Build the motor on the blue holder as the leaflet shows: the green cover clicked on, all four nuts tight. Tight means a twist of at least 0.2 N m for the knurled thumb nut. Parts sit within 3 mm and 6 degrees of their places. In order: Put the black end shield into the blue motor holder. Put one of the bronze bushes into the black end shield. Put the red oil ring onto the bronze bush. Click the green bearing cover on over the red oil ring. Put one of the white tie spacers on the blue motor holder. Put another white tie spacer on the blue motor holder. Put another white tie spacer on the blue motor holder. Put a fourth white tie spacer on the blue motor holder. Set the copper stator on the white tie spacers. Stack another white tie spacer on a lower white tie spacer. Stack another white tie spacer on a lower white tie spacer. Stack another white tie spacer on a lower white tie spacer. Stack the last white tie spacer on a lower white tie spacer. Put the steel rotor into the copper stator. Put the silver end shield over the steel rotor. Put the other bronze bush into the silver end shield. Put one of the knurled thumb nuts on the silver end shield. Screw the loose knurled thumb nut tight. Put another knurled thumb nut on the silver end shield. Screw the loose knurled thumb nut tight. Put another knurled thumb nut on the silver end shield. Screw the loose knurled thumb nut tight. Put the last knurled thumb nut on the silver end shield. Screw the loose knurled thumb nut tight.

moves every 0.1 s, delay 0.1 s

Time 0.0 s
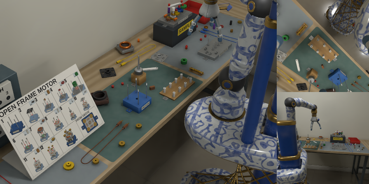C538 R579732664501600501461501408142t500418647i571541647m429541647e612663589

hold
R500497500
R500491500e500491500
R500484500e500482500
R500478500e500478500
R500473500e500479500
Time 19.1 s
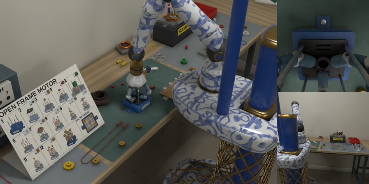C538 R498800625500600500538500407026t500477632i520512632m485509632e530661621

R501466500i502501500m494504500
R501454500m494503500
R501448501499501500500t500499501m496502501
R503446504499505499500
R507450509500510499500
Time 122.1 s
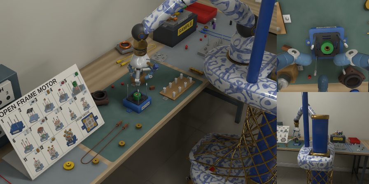C538 R506774629499600500404499471040t500471633i524514632m476514632e574663644

R545502513500517499500
R546506512500517499500
R545511512501516499500
R543515512501516499500
R539521512500516499500
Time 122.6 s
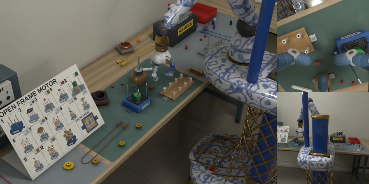C538 R530777636499600500400499502040t500471633i524514632m476514633e586654646

R534527510500516499500
R523532506500513499500e489509490
R512532503500510499500
R504520502
hold
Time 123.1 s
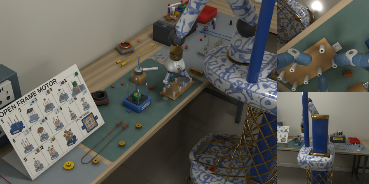C538 R543793640501600500404500527040t500471633i524514632m476514633e581657642

R501500500500500500500
hold
R499502500t500504500i498499500m502499500
R499515500t500506500i496498500m504497500
R499528500i496498500
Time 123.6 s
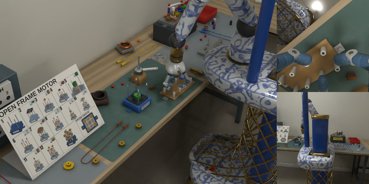C538 R543793640501600500404500527039t500472633i524514632m476514633e581658642

R499528501t500504500i496498500m504497500
R500521501i496498500m504498500
R501511500t500503500
Rt500500499i498499499m503499499
R500500500t500504497i494496496m507496496
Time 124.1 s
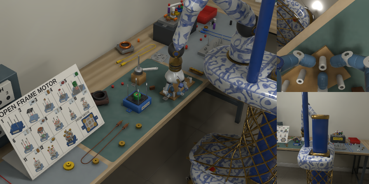C538 R543805640501600500404501527026t500479633i518511632m482510633e572666641

Rt500499500i499499500m501499500
Rt500503499i496498498m504498498
Rt500502502i499499502m501499502
Rt500504502i498499502m503499502
Rt500504501i498499502m502499502
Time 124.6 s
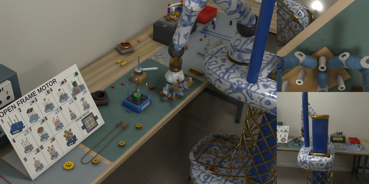C538 R543806640501600500404501527017t500482632i514508631m487508631e571666642

Rt500505500i496498501m504498501
Rt500505500i496498500m504497500
Rt500505500i495497500m505497500
Rt500500499i499499499m502499499
Rt500503497i495497496m505497496
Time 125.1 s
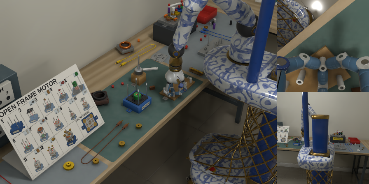C538 R543805640501600500404501527008t500487634i511507634m490506634e572666642

Rt500506495i491495492m509495492
R500498500t500508494i489494491m510494491
R500487500i490494492
R499475500i490494493m509494493
R496464500500502500500t500507496
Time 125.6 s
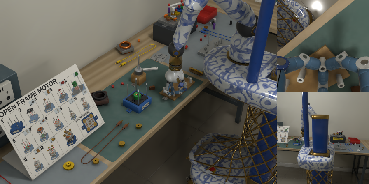C538 R543802640500600500404500527007t500488632i510506632m491505632e576662642

R490456499500503500500
R479457499500503500500
R469461499500503500500
R460468499500503499500
R455474498501503499500
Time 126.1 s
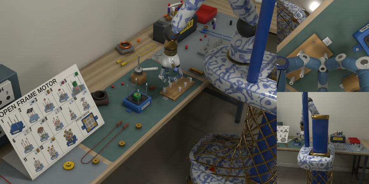C538 R532780639500600499405500531007t500488632i510506632m491505632e585655644

R451479498501503500500
R450484498500503500500
R450490498500503501500
R452495498500503501500
R465505498500503501500
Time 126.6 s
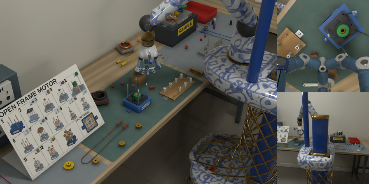C538 R508771638501600500407501537007t500488632i510506632m491505632e575662642

R479512499
R491510500
hold
hold
hold
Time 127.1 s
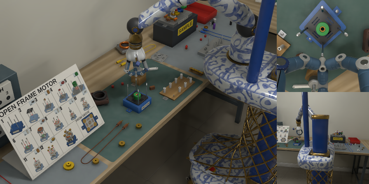C538 R497775638500600500408500539007t500488632i510506632m491505632e568670641

Rt500507495i491493493
hold
R500502500499500501500
R500504500
R500504501499500501500
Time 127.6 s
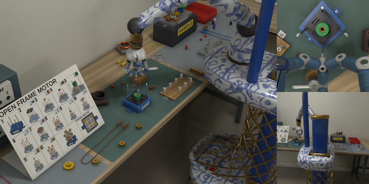C538 R497775638499600499408499539007t500487632i510506632m491505632e568669642

R500504501
R500504500
R500505500
R500505500
R500504501
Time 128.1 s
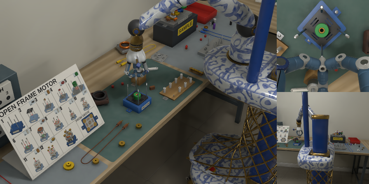C538 R497778638499600499408499539007t500487632i510506632m491505632e567670642

R500503500
hold
hold
hold
R500516500
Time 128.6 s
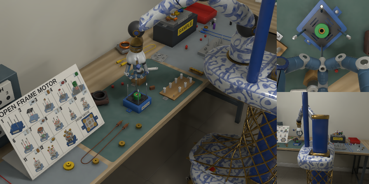C538 R497779638499600499408499539007t500487632i510506632m491505632e567671642

R500533500e489516494
R499538500
R499533500
R500525500
R500517500
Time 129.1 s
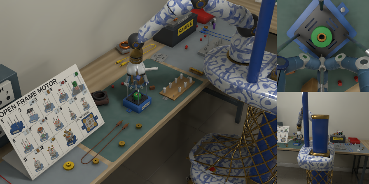C538 R497796638499600499408499539007t500487632i510506632m491505632e560680640

R500508500
R499502500t500508495i492493493m508495494
hold
hold
Rt500504497i496496496m504497497
R500499500t500500499i499500500m501500500
